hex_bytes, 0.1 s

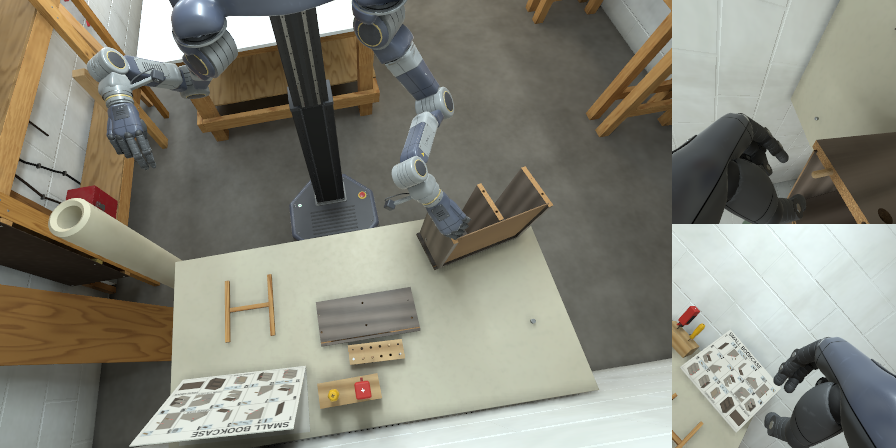R -525 698 493, 7 86 -51, 39 -50 -78, 30, tips 15 24 124, 23 69 125, 6 69 126, -10 40 66, -21 39 59. L 264 929 390, 57 79 21, -31 -3 95, 24, tips 15 -18 124, 15 -72 126, 6 -43 74, -10 -40 66, -21 -39 59. Base. Camera 2031, -7 91 40, 100 8 0

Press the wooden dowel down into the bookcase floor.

800800800800800800AFC8008008008008008008008008008008008008008008008137F58098188E083ADFA8007D980080180C800800800800800800800800800800800800800
